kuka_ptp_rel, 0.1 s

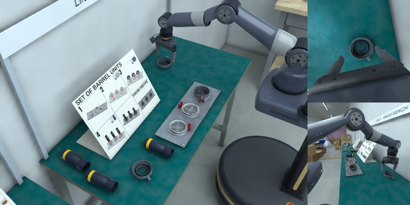R joints -3 76 31 0 73 102, 719 36 62, 0 0 -100, 99 -15 0, 99. Torso joints 544. Base. Camera 1 1272 1069, 39 -61 -69, -84 -54 -1

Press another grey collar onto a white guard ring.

PTP_REL {A1 -0.05, A2 0.46, A3 -0.67, A4 -0.03, A5 0.29, A6 0.41}
